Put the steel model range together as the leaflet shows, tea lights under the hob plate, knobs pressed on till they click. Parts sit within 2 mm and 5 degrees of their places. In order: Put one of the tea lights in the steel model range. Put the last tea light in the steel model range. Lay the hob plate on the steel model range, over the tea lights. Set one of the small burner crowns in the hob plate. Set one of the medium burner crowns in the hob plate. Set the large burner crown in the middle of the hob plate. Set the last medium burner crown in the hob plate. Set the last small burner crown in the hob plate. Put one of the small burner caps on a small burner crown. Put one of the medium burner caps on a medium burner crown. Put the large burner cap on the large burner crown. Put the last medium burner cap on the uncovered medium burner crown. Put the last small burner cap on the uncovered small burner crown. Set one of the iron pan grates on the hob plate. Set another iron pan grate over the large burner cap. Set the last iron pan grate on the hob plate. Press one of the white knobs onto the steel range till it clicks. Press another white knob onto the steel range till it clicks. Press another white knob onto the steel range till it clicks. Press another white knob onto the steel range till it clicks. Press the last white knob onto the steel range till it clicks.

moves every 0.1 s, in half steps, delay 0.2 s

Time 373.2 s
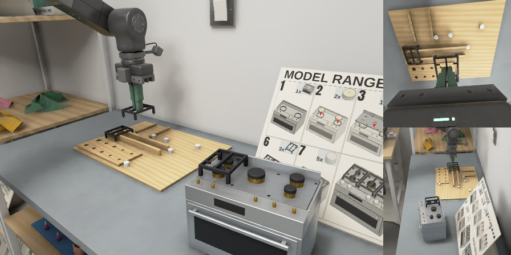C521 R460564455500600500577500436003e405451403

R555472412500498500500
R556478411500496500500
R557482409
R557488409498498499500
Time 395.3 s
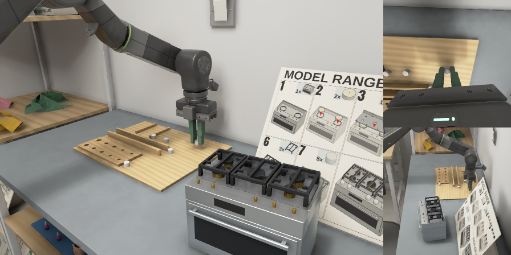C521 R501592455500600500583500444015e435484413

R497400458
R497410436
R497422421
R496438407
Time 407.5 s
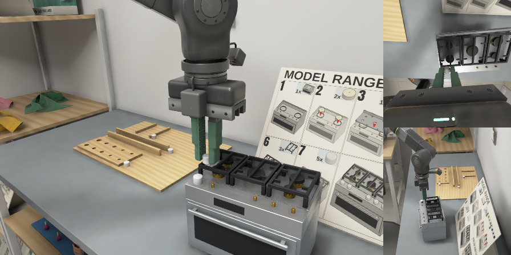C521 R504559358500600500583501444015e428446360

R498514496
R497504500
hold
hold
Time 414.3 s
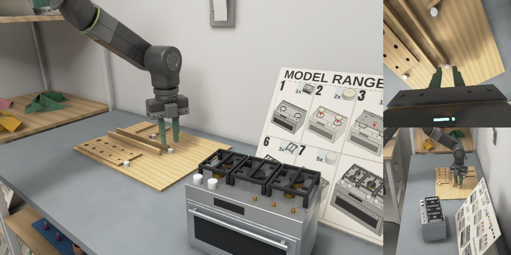C521 R481590450500600500592500539026e424469410

R498514499500470500500
R498516499500482500500
R498516499
R498516499
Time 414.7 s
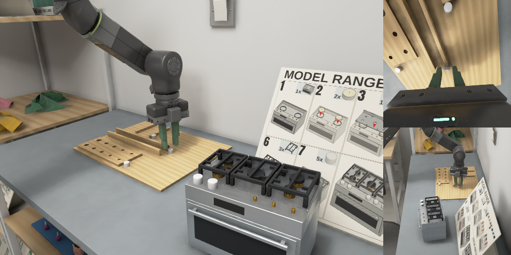C521 R481593450499600500582501558026e425471411

R498514499
R498508499
R498502499
hold
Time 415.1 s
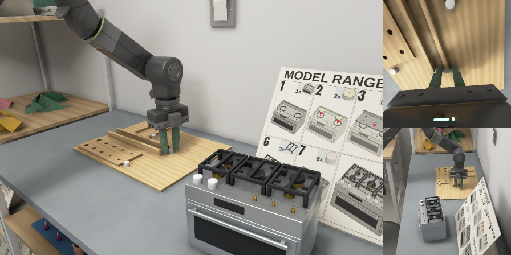C521 R481596450499600500581501558026e426473412

R497498500501500498474
hold
R498498499
hold
hold
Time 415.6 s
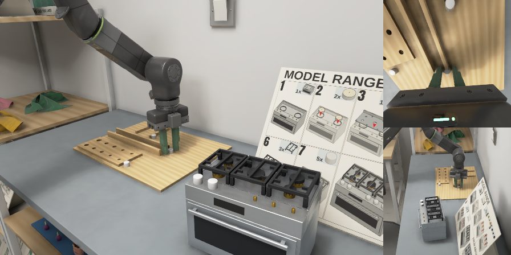C521 R481596450500600500581500558025e426473412

hold
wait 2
R498486499
R498468499
R498444496
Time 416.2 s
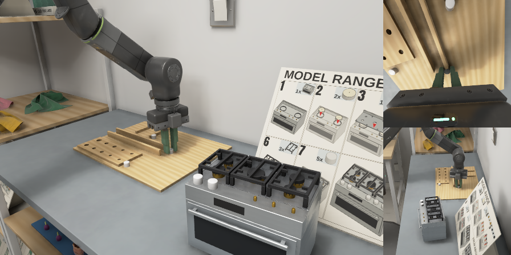C521 R481596450500600500581500558015e426473412

R499424492
R506410478500508500500
R512406465499516502500
R519412448499524502500
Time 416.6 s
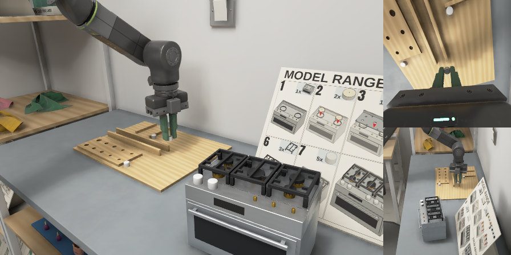C521 R481586449500600501581499558015e423466408

R523424433500532500500
R528438419500536500500
R532450411498536499500
R533464407497536500500
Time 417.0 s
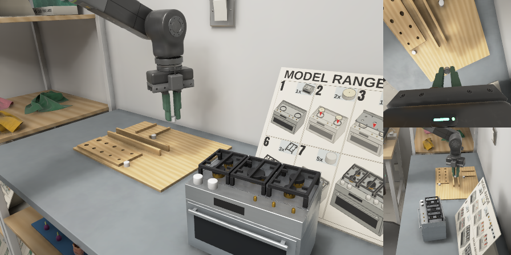C521 R486566436500600501592500540015e420456398

R533472404499536502500
R534480400500536500500
R534484400500536500500
R535490401498536499500
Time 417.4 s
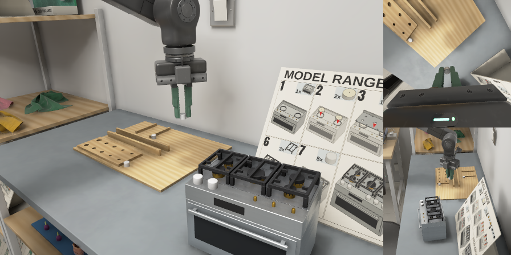C521 R492559419500600500598500518015e421450386

R535494401498536499500
R535498401500536500500
R534498400500536500500
R534498400498536499500
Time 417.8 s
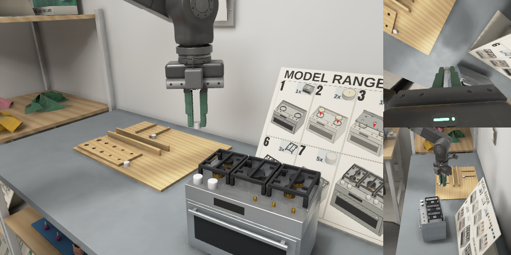C521 R501557395500600500599500487015e425448376

R534498400498536499500
R535498401500536500500
R537498399500536500500
R534500400498530499500
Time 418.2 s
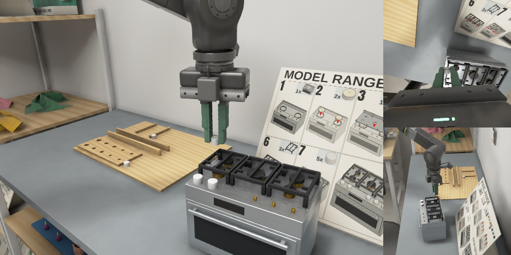C521 R509557373500600500592500461015e430449367

R532504401498520499500
R530510413500510500500
R526516427
R515522455
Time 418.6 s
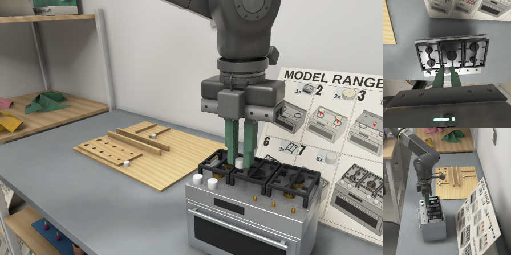C521 R517558352500600500583500444015e436452357

R503522481498500499500
R500514497
hold
hold
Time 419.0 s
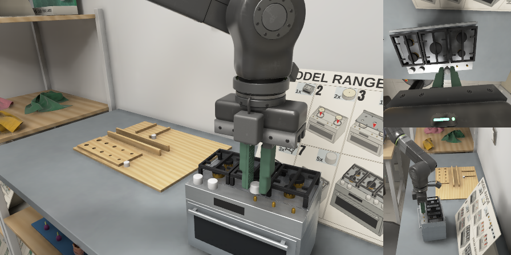C521 R520562344500600500583500444015e441456353

hold
R497504500
R497510500
R497510500
R497508500
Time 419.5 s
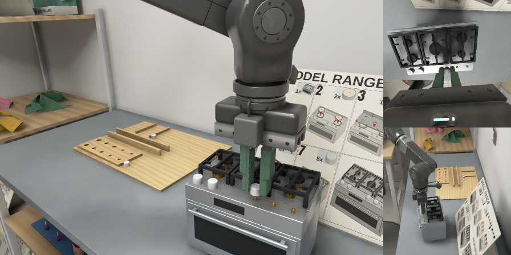C521 R520563344500600500583500444015e441456353

R496508499
R498508499
R498508499
R497506500
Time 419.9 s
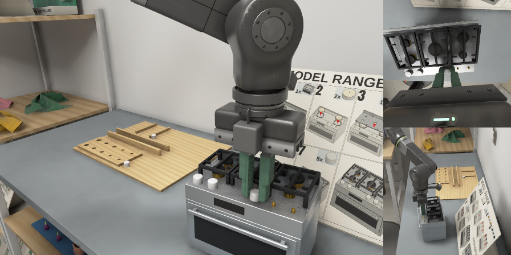C521 R520566344500600500583500444015e442457353

hold
hold
R498500499
R498494499
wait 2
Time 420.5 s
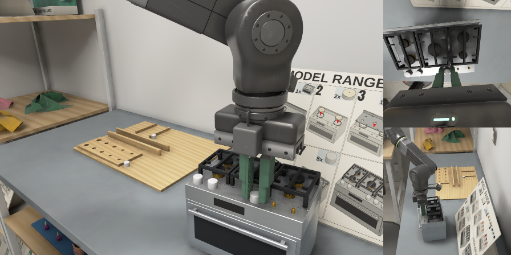C521 R520566344500600500583500444015e442458353

R497496500500500500510
R497498500500500500504
hold
R498496499
R498484499
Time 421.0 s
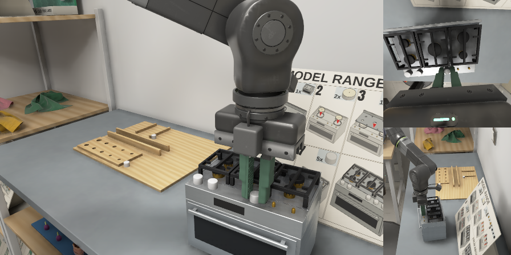C521 R520566344500600500583500444015e442457353

R495472503
R480466523
R465468544500498500507
R453476557500492500500
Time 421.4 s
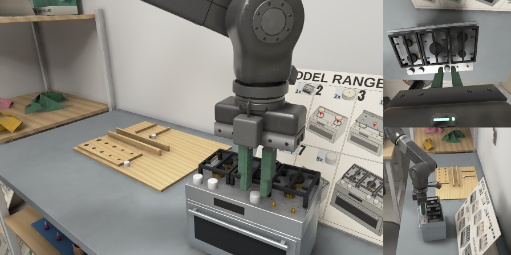C521 R520563345500600500583500444019e441456353

R448486563500486500500
R447494565500476500500
R445496566500468500500
R447496565500464500500
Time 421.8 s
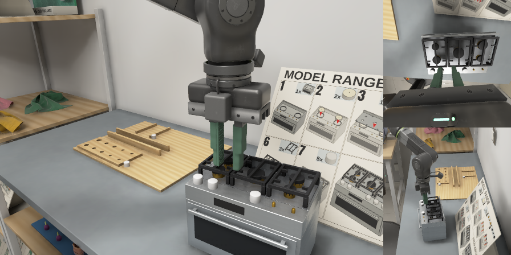C521 R512559355500600500586500448022e433450358

R447498565500464500500
R447498565500464500500
R445498566500464500500
R447498565502464501500
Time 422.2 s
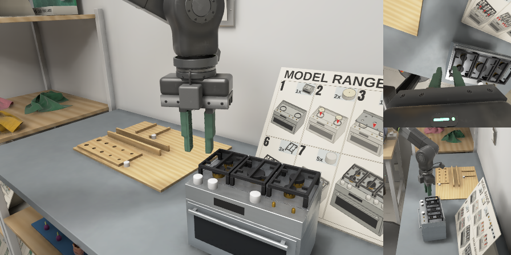C521 R499558371500600500597500475026e425445364

R447498565502464501500
R447498565500464500500
R447500565500464500500
R447502565500464500500
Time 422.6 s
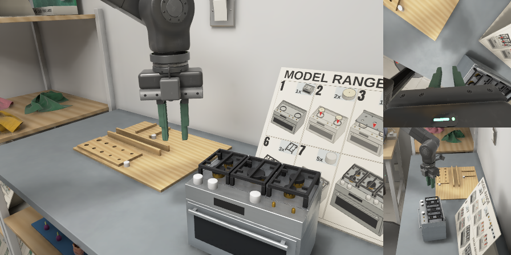C521 R489558384500600500600500498026e418442369

R447502565502464501500
R447504565502464501500
R447506565500464500500
R447510565501464498500
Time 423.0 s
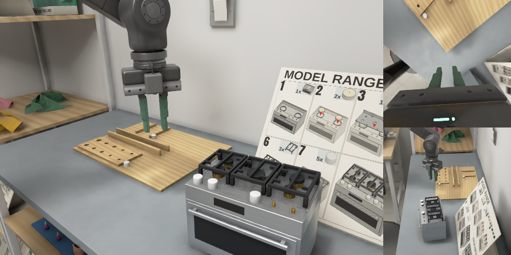C521 R477559400500600500596500528026e412440375

R447514565501464498500
R449520562502464501500
R451524560502464501500
R452532559500464500500
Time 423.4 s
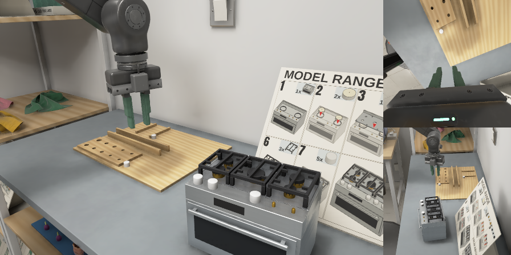C521 R466562414501600500585500553026e406440381

R454540556500466500500
R459552547502472501500
R466560539502480501500
R476568527500490500500
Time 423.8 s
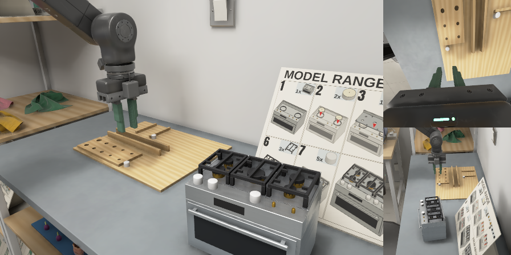C521 R456570426500600500568500573026e404443389

R486568517
R492554506
R496536502503500500500
R498518499
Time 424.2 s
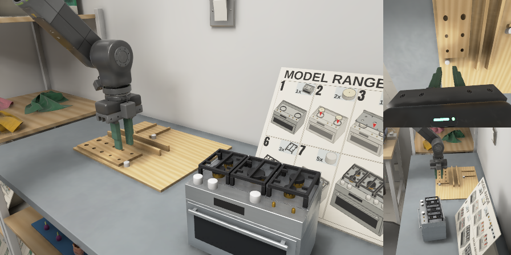C521 R452584432500600499563501577026e407450400

hold
hold
hold
hold
hold
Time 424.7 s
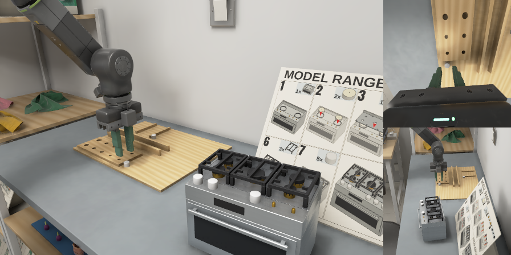C521 R452588432500600500563500577026e409452402

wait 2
R500508497
R500518497
R498528499
R498532499
R498530499
R500522500
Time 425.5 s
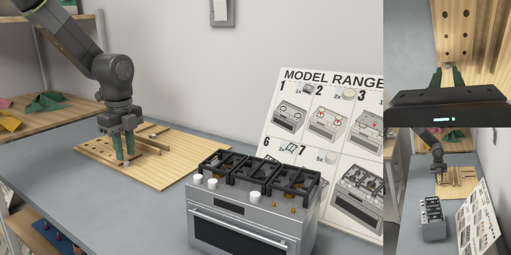C521 R452591432500600500563500577026e411454404

R498510499
hold
hold
R500498500500500500474
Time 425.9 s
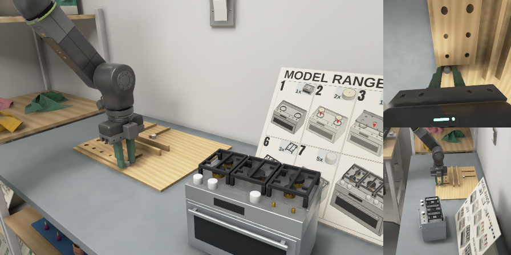C521 R452597432500600500563500577026e413458407

hold
hold
hold
hold
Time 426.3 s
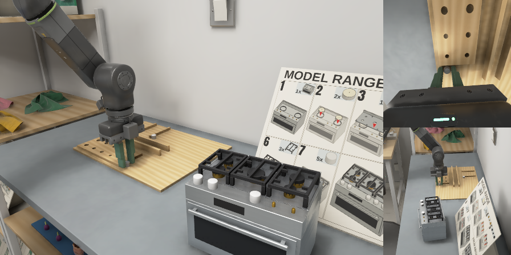C521 R452596432500600500563500577015e413458407

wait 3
R498484499
R500466497
R500444494
R502426491
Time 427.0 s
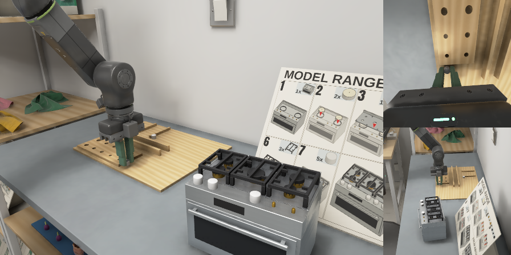C521 R452595432500600500563500577014e412457406

R509416484500508500500
R519416474500516500500
R529424464500524500500
R535432453500532500500
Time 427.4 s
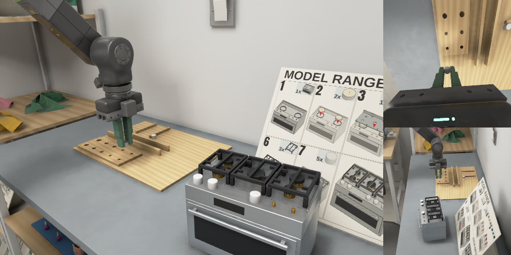C521 R453581430500600500565500576014e407448398

R543442444498536499500
R548452438497536500500
R552462434499536502500
R553468432500536500500
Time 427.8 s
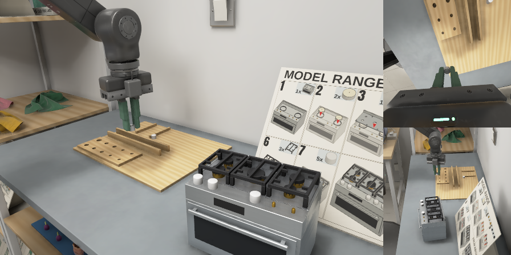C521 R461566421500600501580499560014e405442386

R553476429500536500500
R554482428498536499500
R554486428498536499500
R554490428498536499500
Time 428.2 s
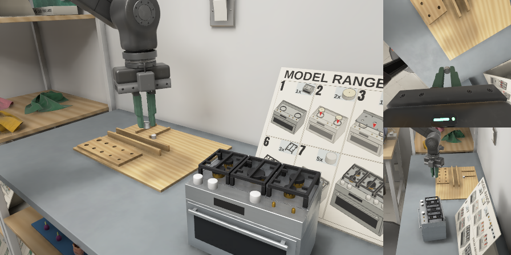C521 R472559406499600500593501536014e409440378

R554492428500536500500
R557494428500536500500
R557496428498536499500
R554498428498536499500
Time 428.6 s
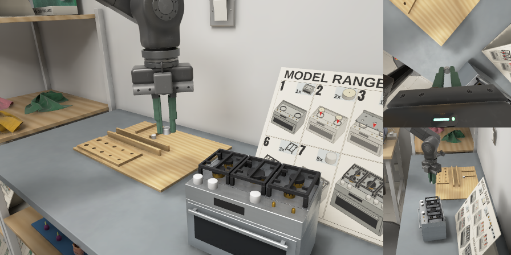C521 R486557389499600500600501507014e415441372

R554500428498536499500
R554498428500536500500
R554498428500536500500
R554498428498536499500
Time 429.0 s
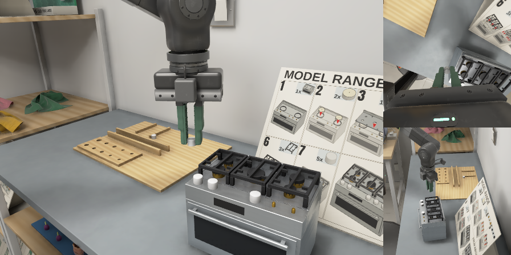C521 R499557374500600500598500480014e423444366

R554498428498534499500
R556498429500534497500
R557502428501528498500
R554504428500520500500
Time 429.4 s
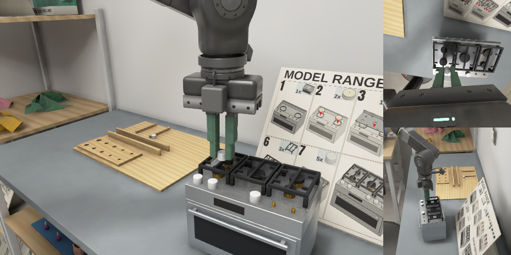C521 R510557360499600500591501458014e431449360

R550508433498512499500
R544514440498504499500
R528522461
R512526484
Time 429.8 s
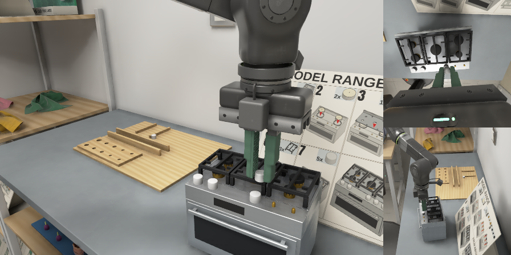C521 R523559343500600500582500443014e440456353

hold
R497504500
hold
hold
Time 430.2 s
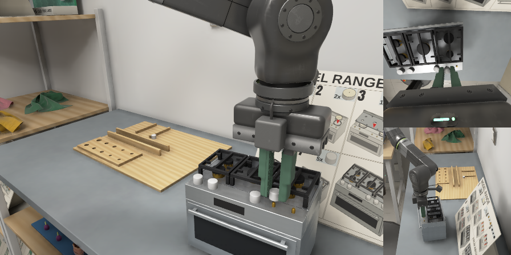C521 R526563340500600500583500444014e445460351

R498504499
R498508499
R497510500
R497508500
R497508500
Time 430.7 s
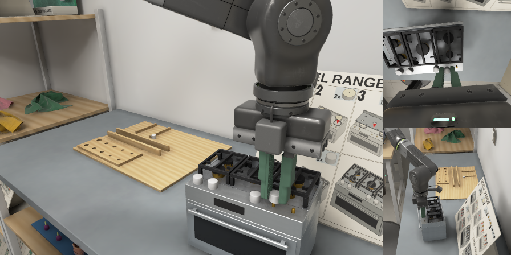C521 R526564340500600500583500444014e445460351

R497510500
R497514500
R497518500
hold
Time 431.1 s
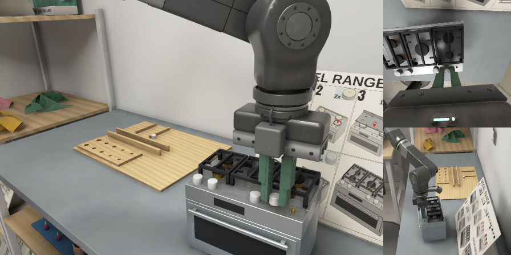C521 R526565340500600500583500444014e446461351

hold
R497510500
R497504500
hold
hold
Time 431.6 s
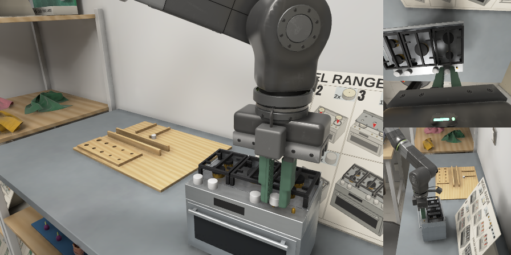C521 R526565340500600500583500444014e446461351

R497490500
R494474500
R486452507
R473444516
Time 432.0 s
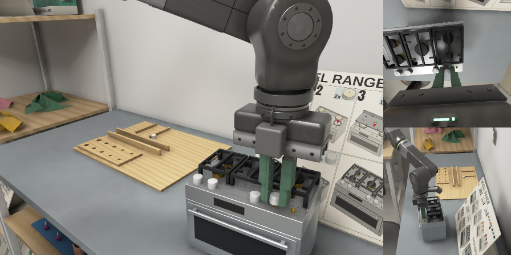C521 R526564340500600500583500444014e446461351

R450464533
R434494546
R446528538
R468552522
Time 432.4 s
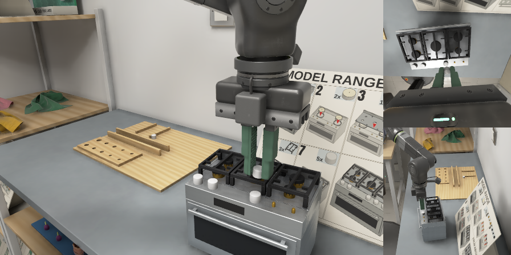C521 R519556345500600500583500444014e439454352

R485552508
R493534502500500500510
R497514500500500500507
hold
